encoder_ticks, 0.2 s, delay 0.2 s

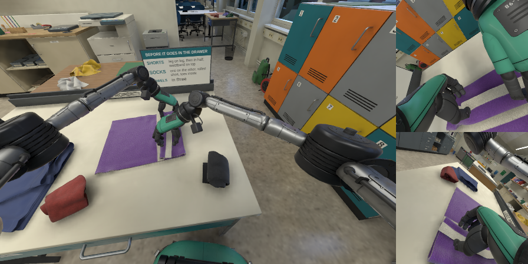R joints 82 8 -80 72 103 -58 -50, 483 167 825, -4 15 -99, -20 97 15, 31, tips 15 23 124, 21 69 125, 4 69 125, -13 70 122, -28 72 109. L joints 83 37 -68 63 92 -72 -47, 635 198 826, -6 14 -99, -39 91 15, 30, tips 15 -24 124, 21 -68 125, 4 -69 125, -12 -69 121, -27 -73 109. Torso joints 188. Base. Head 6 36. Camera 172 9 1232, 68 8 -73, 10 -100 -2
2981,2143,1141,2864,3222,1393,1478,31,15,23,124,21,69,125,4,69,125,-13,70,122,-28,72,109,2987,2468,1274,2768,3096,1229,1518,30,15,-24,124,21,-68,125,4,-69,125,-12,-69,121,-27,-73,109,188,0,0,2048,2113,2452

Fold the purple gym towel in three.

2977,2157,1144,2873,3225,1383,1467,24,15,26,124,21,67,125,4,67,125,-13,68,122,-28,70,109,2984,2462,1276,2769,3098,1230,1515,24,15,-26,124,21,-67,125,4,-67,125,-13,-68,121,-27,-70,109,188,0,0,2048,2111,2453
